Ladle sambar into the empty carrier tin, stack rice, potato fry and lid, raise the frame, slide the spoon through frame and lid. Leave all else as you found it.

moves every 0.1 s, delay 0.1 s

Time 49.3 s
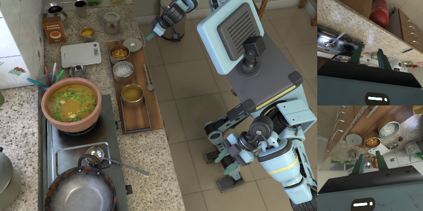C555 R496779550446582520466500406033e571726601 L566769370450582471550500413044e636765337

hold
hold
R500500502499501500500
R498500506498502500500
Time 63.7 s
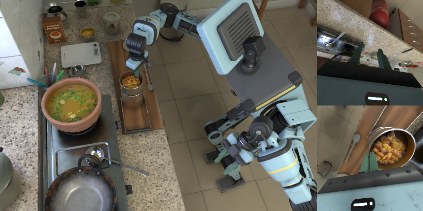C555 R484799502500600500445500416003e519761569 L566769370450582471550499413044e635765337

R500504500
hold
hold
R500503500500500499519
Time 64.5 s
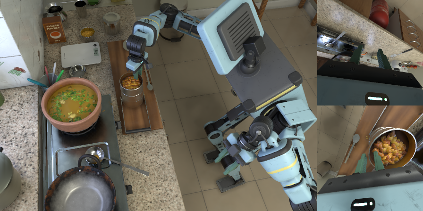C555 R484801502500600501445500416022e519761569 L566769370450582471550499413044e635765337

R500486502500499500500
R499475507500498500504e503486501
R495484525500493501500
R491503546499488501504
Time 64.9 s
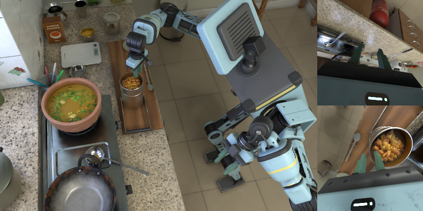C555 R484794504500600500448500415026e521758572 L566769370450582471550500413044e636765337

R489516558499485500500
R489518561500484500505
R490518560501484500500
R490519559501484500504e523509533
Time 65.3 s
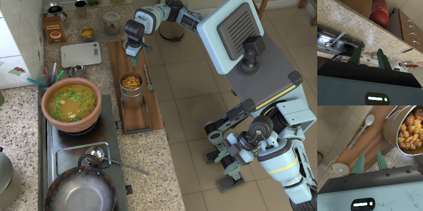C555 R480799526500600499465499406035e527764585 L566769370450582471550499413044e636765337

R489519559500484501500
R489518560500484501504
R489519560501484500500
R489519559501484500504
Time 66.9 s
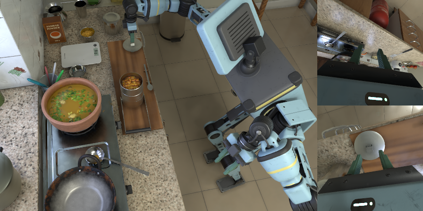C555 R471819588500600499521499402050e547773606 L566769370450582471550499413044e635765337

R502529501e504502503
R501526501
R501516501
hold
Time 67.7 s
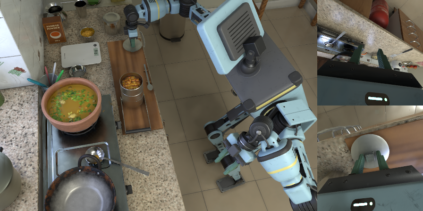C555 R472831589500600500522500402029e548775607 L566769370450582471550499413044e636765337

hold
hold
hold
R501487494
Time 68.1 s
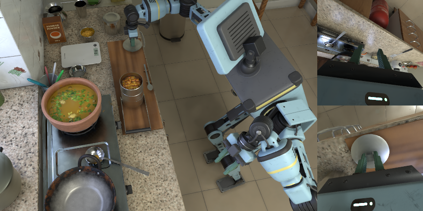C555 R472831589499600500522500402021e548775607 L566769370450582471550499413044e636765337

R501474486
R502467471
R504468457500500499500
R505468450
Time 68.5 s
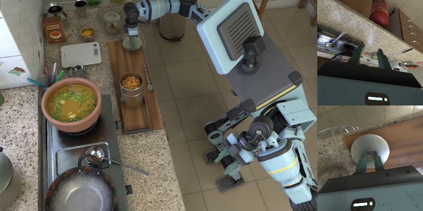C555 R473822582499600500521500402021e547773606 L566769370450582471550499413044e635765337

R505469449e483488484 Le500501500
R504469449
R504468450
R505469450
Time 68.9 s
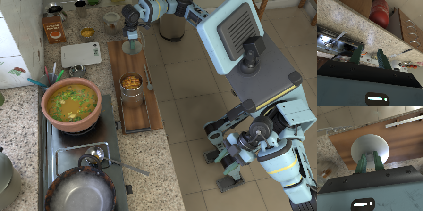C555 R474809561499600500521501402021e539769600 L566769370450582471550499413044e635765337

R505469449
R505470449
R505472448e481481468
R504479446
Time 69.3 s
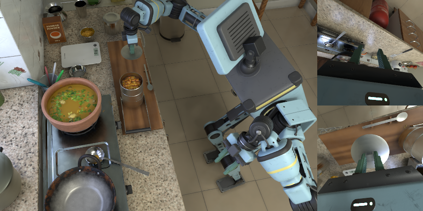C555 R475795539500600501521501402021e530763589 L566769370450582471550499413044e635765337

R505486444500501500500
R505495442500502499500
R505500442
R504502450499501500500
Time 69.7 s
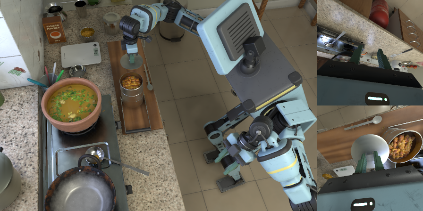C555 R476789515500600501520501402021e521758573 L566769370450582471550499413044e635766337

R503502461e493494473
R502501478499501500500e497495485
hold
hold
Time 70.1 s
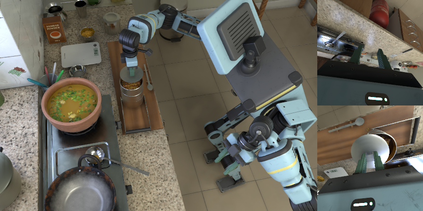C555 R477790498500600500518500402021e517756561 L566769370450582471550499413044e635765337

hold
R500501489
R500503479
R500506481
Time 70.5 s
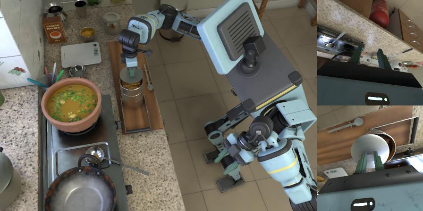C555 R477790496500600500518500402021e517756559 L566769370450582471550499413044e635765337

R499508490
R499509497
R500510499
hold
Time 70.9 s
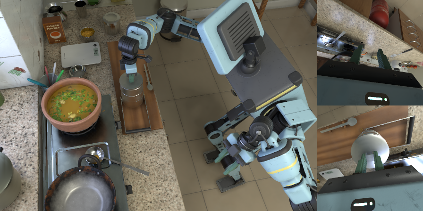C555 R477793491500600500518500402021e515757555 L566769370450582471550499413044e635765337

R500505500
hold
hold
R500505500500500499516
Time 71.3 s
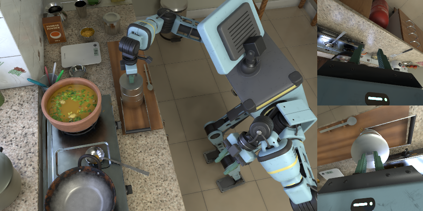C555 R477794491499600500518501402021e515757555 L566769370450582471550500413044e635765337

hold
hold
hold
R500495500
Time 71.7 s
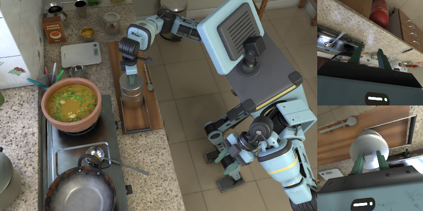C555 R477794491499600501518501402037e515758555 L566769370450582471550500413044e636765337

R500482500
R504476490
R510483472
R514494456e499492465
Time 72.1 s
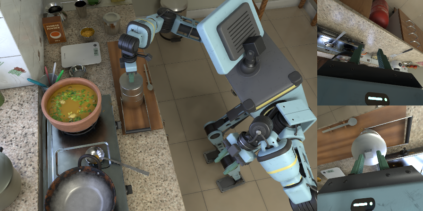C555 R477788489500600500518500402037e515755553 L566769370450582471550499413044e635765337

R516501448e500493459
R517511448e500499458
R516522452e500508463
R513533458500500500503e500514468
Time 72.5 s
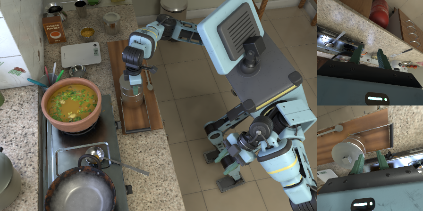C555 R483788469500600501518501402037e515753536 L566769370450582471550499413044e635765337

R511541464e500517474
R510546469499500500500
R509548471
R508543473499500500504
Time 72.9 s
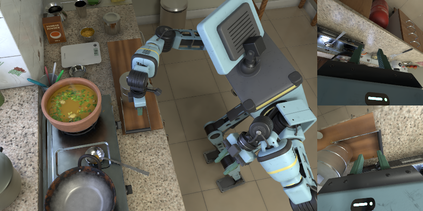C555 R488808451500600500518500402040e514763522 L566769370450582471550499413044e635765337

R508537477
R505525485500500500500
R502511494
hold
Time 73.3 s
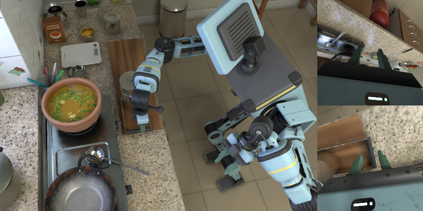C555 R490821443500600501518501402044e515769516 L566769370450582471550499413044e635765337

R500499500
hold
hold
R500512500500500500497
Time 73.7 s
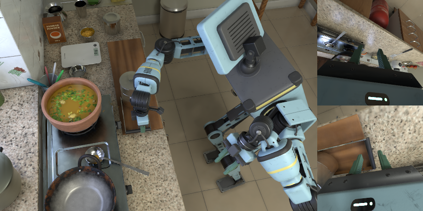C555 R490821442500600500518500402044e515769516 L566769370450582471550499413044e635765337

R501524501
R501530502500500500497e499513504
R500526501e499510502
R500517500499500500497
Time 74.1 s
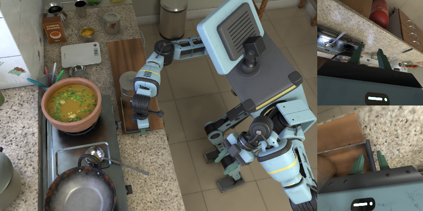C555 R491829443500600500518500402038e515773516 L566769370450582471550499413044e636765337

hold
hold
R500499500500500500497
hold
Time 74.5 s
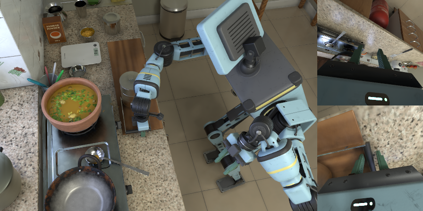C555 R491834443500600499518500402035e514775517 L566769370450582471550500413044e635766337

R500500500500500500497
hold
R500500500500500500497
hold
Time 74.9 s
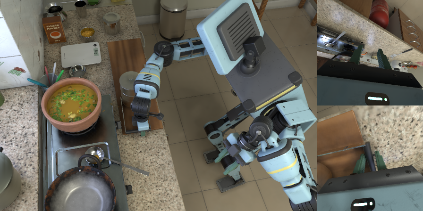C555 R491834443500600500518500402029e514775517 L566769370450582471550499413044e635766337

R500500500500500500497
hold
R500500500500500500497
hold
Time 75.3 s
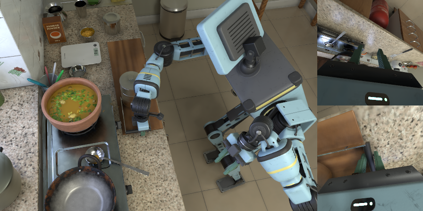C555 R491834443500600500518500402023e514775517 L566769370450582471550499413044e635766337

R500500500500500500497
hold
R500500500500500500497
hold
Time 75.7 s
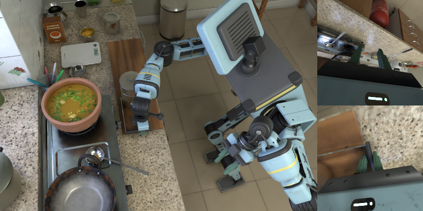C555 R491834443500600500518500402018e514775517 L566769370450582471550499413044e635766337

hold
hold
R500489501
R500478502
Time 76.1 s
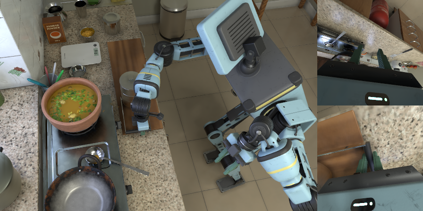C555 R491833443500600500518500402018e514774517 L566769370450582471550499413044e635766337

R499468505
R499465507
R498462510e500477509
R497462513
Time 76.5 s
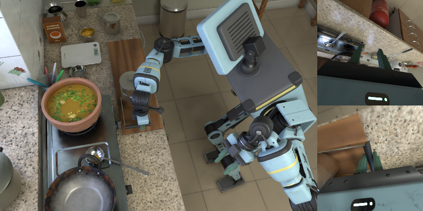C555 R490820445500600499518499402018e514767520 L566769370450582471550500413044e635765337

R496463516
R496466518
R496467521
R496468523500499500500
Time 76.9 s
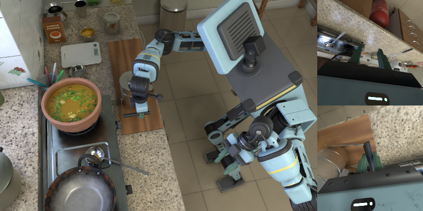C555 R489806451500600499518500402018e514761524 L566769370450582471550499413044e636765337

R494470525500499500496
R494472528501500500508
R493475530e501488523
R493478532e502487526
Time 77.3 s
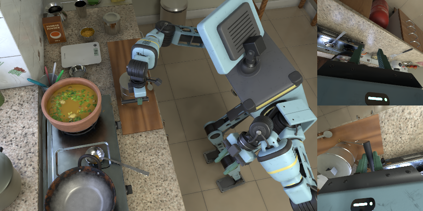C555 R487794462500600500518500402018e514756533 L566769370450582471550500413044e636765337

R492481534
R492485536
R491489536e505491531
R491492536e506491530
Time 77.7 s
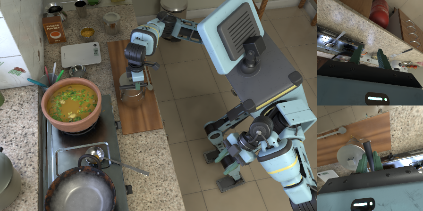C555 R484785479500600500518500402018e516751548 L566769370450582471550500413044e636765337

R492495532e505496526
R494498526e503501520
R496500515e502502512
Re501500504
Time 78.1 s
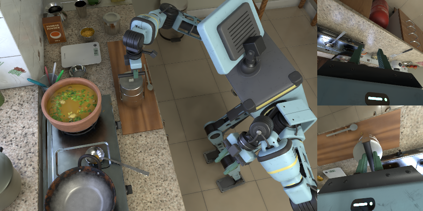C555 R482783490500600500518500402018e517750556 L566769370450582471550500413044e636765337

hold
hold
R499501502
R499501503
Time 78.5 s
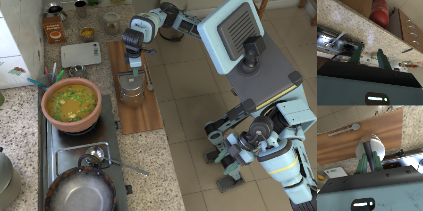C555 R482783492500600500518500402018e518750556 L566769370450582471550500413044e636765337

R499500503
hold
hold
R499501500500500500518
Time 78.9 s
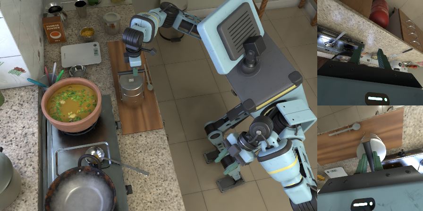C555 R481783493500600500518500402018e518750557 L566769370450582471550499413044e636765337

hold
hold
hold
R501498500
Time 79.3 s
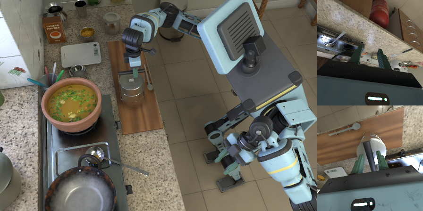C555 R481783493500600500518500402036e518750557 L566769370450582471550499413044e636765337

R502488501499502500500
R503478503499506500500
R506482506499515499500
R509491509498523498500
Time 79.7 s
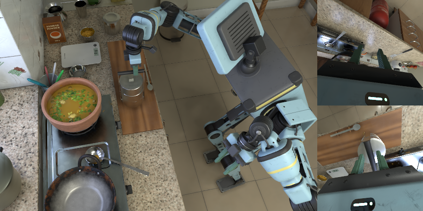C555 R482777493500600499511499401036e519748558 L566769370450582471550499413044e636765337

R511498512497528498500e506498520
R512499513497531498500
R513500513497532498500
R512500512497532497500
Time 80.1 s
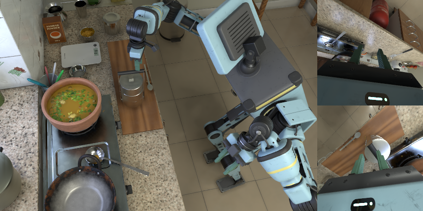C555 R486776498501600495475495403036e521747564 L566769370450582471550499413044e635765337

R512500512497531497500
R512499513497531497500e510499522
R512499513497532498500
R512500513497532498500
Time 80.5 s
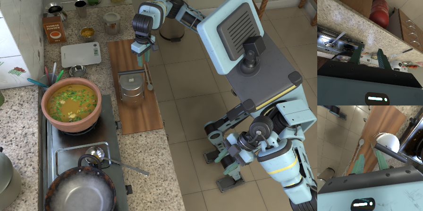C555 R492776503501599490434493426036e525748574 L566769370450582471550500413044e635765337

R512501513497532497500
R511505512497530497500
R508519510498524498500
R505536507499516499504e507513518
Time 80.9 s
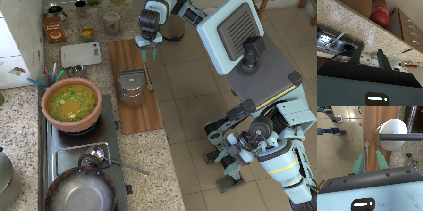C555 R497777508497599486407492464036e529749582 L566769370450582471550500413044e635765337

R502552503499508499500e504518515
R500560500499503499504e501522511
R499563500e499525508
R499561500e499523506
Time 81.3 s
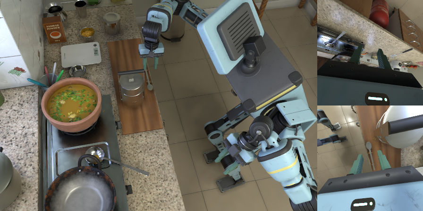C555 R499797510496599485402493479042e531757588 L566769370450582471550500413044e635765337

R500553500e499517503
R500543500
R500524500500500501500
R500509500
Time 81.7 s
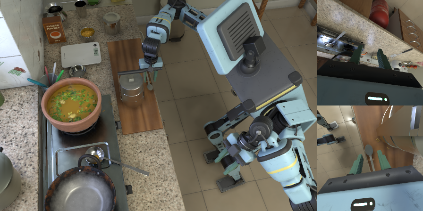C555 R499820510497599484403493479042e530765590 L566769370450582471550499413044e635765337

hold
hold
hold
R500509499
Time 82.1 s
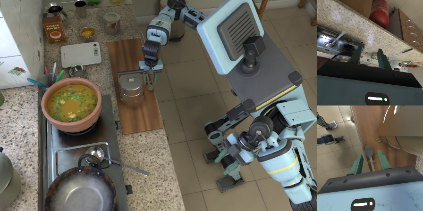C555 R499823510496599485403493479042e530766590 L566769370450582471550500413044e635765337

R501519499500500500497
R501525498
R501523498
R501514499
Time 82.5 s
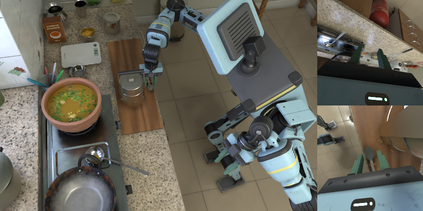C555 R499831509496599485403493479039e529769589 L566769370450582471550499413044e635765337

hold
hold
R500500500501500500461
R500500500
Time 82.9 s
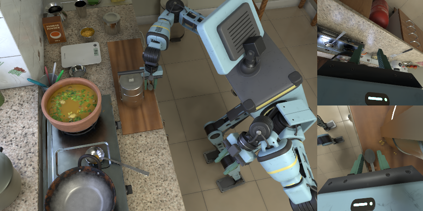C555 R499833509496599485403493479039e529770589 L566769370450582471550499413044e635765337

hold
hold
hold
hold
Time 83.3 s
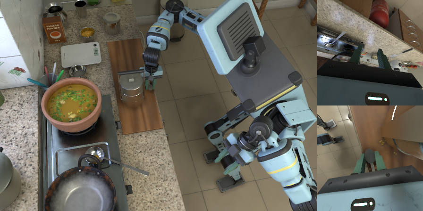C555 R499833509496599485403493479028e529770589 L566769370450582471550499413044e635765337

R500488500499500499500 L490502512504502499503
R502476500499498499500 L480504524508505498507
R509472500500493500500 L474505531511506498500
R518474499500487500500e504489504 L473505532512506498504e469498504
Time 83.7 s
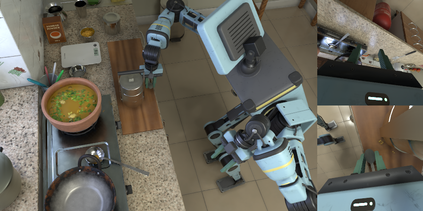C555 R499828509497599484403493478028e530768590 L562770375451584478547504412051e630765337

R527477499500481500500e505489505 L473505533512507498500e469497506
R532479499500477500500 L473504533512507498503
R534480499500475500500 L473505534512507498500
R534479499500474500500 L473505533512507498504
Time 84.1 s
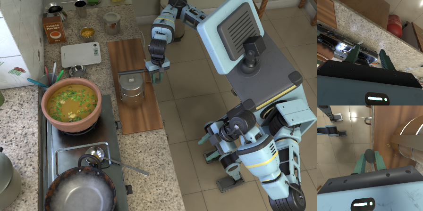C555 R510818508500599484412493454028e532764591 L551771389453588497538518409058e616765339

R533479499500473500500 L473504533511507498500
R530480499500473500500 L473504533511506498503
R526481499500473500500 L473504533512506498500
R522482499500474500500e498490494 L473504533512507498504e473505511
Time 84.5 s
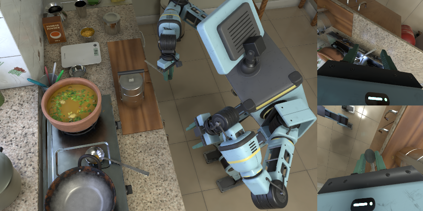C555 R524809507506599485437492423028e533762592 L540773404458589517531531410065e603767344

R518482498500474500500e497490492 L473503533512507498500
R515483499500474500500e497491493 L473503533512507498504
R511484499500474500500 L473503533512506498500
R508485499500474500500 L474503533512506498503
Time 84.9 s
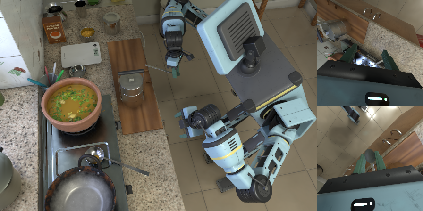C555 R532800507512599489476492403028e531757589 L527775420466586539522548415073e588770352

R507487497500476500500 L474503532512507498500
R506489496500479500500 L474503532512507498504
R504492493500483500500 L474503533511506498500
R502495491500487500500 L474503533511506498503
